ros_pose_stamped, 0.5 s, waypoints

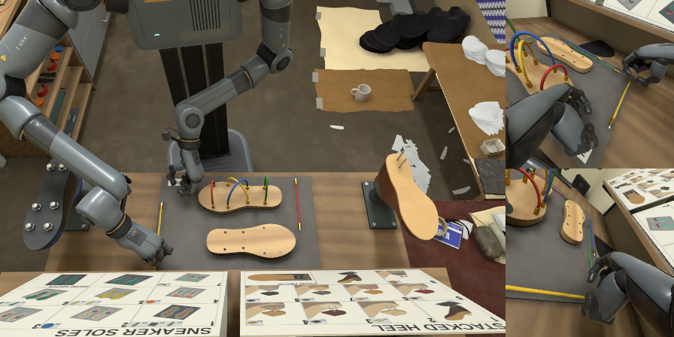R 563 -185 52, 11 -5 -99, 58 81 3, 7, tips 17 30 107, 25 63 109, 6 44 75, -13 40 67. L 376 -111 45, 25 -67 -70, -75 -59 30, 7, tips 17 -30 107, 25 -62 108, 6 -44 75, -13 -40 67. Base. Camera 866 6 998, -47 12 -87, 19 98 3
right_pose: {position: {x: 0.5629, y: -0.1847, z: 0.0518}, orientation: {x: 0.306, y: 0.950, z: -0.005, w: 0.060}}
right_gripper: {position: 0.0068}
right_thumb: {thumb_x: 0.0172, thumb_y: 0.0300, thumb_z: 0.1071}
right_index: {index_x: 0.0254, index_y: 0.0628, index_z: 0.1092}
right_middle: {middle_x: 0.0056, middle_y: 0.0438, middle_z: 0.0751}
right_ring: {ring_x: -0.0131, ring_y: 0.0401, ring_z: 0.0669}
left_pose: {position: {x: 0.3760, y: -0.1114, z: 0.0450}, orientation: {x: 0.852, y: -0.353, z: 0.263, w: 0.285}}
left_gripper: {position: 0.0067}
left_thumb: {thumb_x: 0.0171, thumb_y: -0.0299, thumb_z: 0.1072}
left_index: {index_x: 0.0254, index_y: -0.0625, index_z: 0.1084}
left_middle: {middle_x: 0.0056, middle_y: -0.0438, middle_z: 0.0751}
left_ring: {ring_x: -0.0131, ring_y: -0.0403, ring_z: 0.0668}
base: {forward: 0.0000, left: 0.0000, turn_left: 0.000}

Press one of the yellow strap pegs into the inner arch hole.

right_pose: {position: {x: 0.5717, y: -0.1836, z: 0.0478}, orientation: {x: 0.272, y: 0.960, z: -0.003, w: 0.069}}
right_thumb: {thumb_x: 0.0171, thumb_y: 0.0298, thumb_z: 0.1072}
right_index: {index_x: 0.0253, index_y: 0.0625, index_z: 0.1085}
right_middle: {middle_x: 0.0056, middle_y: 0.0438, middle_z: 0.0747}
right_ring: {ring_x: -0.0131, ring_y: 0.0401, ring_z: 0.0665}
left_pose: {position: {x: 0.3769, y: -0.1107, z: 0.0449}, orientation: {x: 0.853, y: -0.349, z: 0.264, w: 0.284}}
left_thumb: {thumb_x: 0.0170, thumb_y: -0.0298, thumb_z: 0.1072}
left_index: {index_x: 0.0253, index_y: -0.0625, index_z: 0.1085}
left_middle: {middle_x: 0.0056, middle_y: -0.0438, middle_z: 0.0747}
left_ring: {ring_x: -0.0131, ring_y: -0.0403, ring_z: 0.0669}
